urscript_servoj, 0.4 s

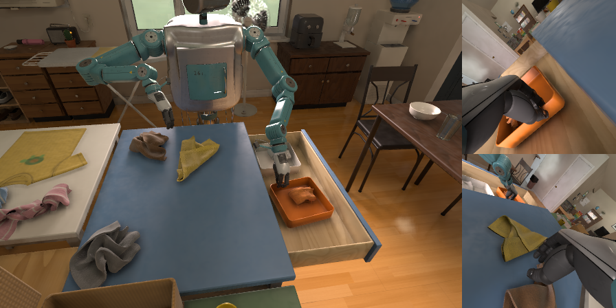R joints 57 69 -58 144 43 -68 52, 416 -201 224, 8 4 -100, 92 38 8, 24, tips 15 27 125, 21 67 125, 4 67 125. L joints 61 26 -64 61 24 -48 51, 678 233 44, 9 1 -100, -99 -10 -9, 0, tips 15 -38 125, 21 -52 126, 4 -52 126. Torso joints 251. Base. Camera 1348 -100 785, -76 14 -63, 18 98 1
servoj([0.9878, 1.2003, -1.0043, 2.5071, 0.7456, -1.1902, 0.9003]) # right
rq_move(190) # right
set_thumb([0.015, 0.027, 0.125]) # right
set_index([0.021, 0.067, 0.125]) # right
set_middle([0.004, 0.067, 0.125]) # right
servoj([1.0691, 0.4560, -1.1213, 1.0644, 0.4268, -0.8303, 0.8984]) # left
rq_move(255) # left
set_thumb([0.015, -0.038, 0.125]) # left
set_index([0.021, -0.052, 0.126]) # left
set_middle([0.004, -0.052, 0.126]) # left
set_torso([0.251])
set_base([0.000, 0.000, 0.0000])

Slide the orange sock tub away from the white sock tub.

servoj([1.0757, 0.4493, -1.1226, 1.0413, 0.4408, -0.8140, 0.8775]) # left
set_thumb([0.016, -0.052, 0.119]) # left
set_index([0.020, -0.042, 0.122]) # left
set_middle([0.005, -0.047, 0.123]) # left
set_base([0.000, 0.000, -0.0001])
